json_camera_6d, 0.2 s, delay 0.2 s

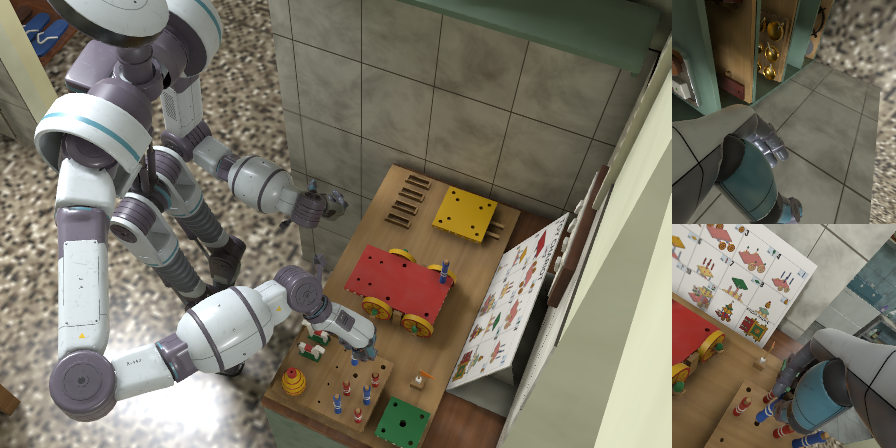R 40 277 1685, 3 54 84, 90 36 -26, 5, tips 22 47 153, 34 72 154, 8 72 154. L -39 -101 2291, -15 -59 79, -73 -48 -49, 56, tips 22 -19 153, 30 -96 155, 6 -96 154. Base. Camera 2585, -3 -54 -84
{"right": {"position": [0.040, 0.277, 1.685], "rotation": [0.444, -0.760, 0.475, 0.896, 0.360, -0.261], "gripper": 0.005, "thumb": [0.022, 0.047, 0.153], "index": [0.034, 0.072, 0.154], "middle": [0.008, 0.072, 0.154]}, "left": {"position": [-0.039, -0.101, 2.291], "rotation": [-0.672, 0.647, 0.360, -0.726, -0.479, -0.494], "gripper": 0.056, "thumb": [0.022, -0.019, 0.153], "index": [0.030, -0.096, 0.155], "middle": [0.006, -0.096, 0.154]}, "base": [0.000, 0.000, 0.000]}

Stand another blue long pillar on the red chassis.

{"right": {"position": [0.048, 0.169, 1.720], "rotation": [0.443, -0.760, 0.476, 0.896, 0.355, -0.266], "gripper": 0.000, "thumb": [0.023, 0.061, 0.148], "index": [0.032, 0.065, 0.152], "middle": [0.008, 0.067, 0.151]}, "left": {"position": [-0.039, -0.101, 2.292], "rotation": [-0.673, 0.647, 0.358, -0.725, -0.480, -0.494], "gripper": 0.056, "thumb": [0.022, -0.020, 0.153], "index": [0.030, -0.096, 0.155], "middle": [0.006, -0.096, 0.154]}, "base": [0.000, 0.000, 0.000]}
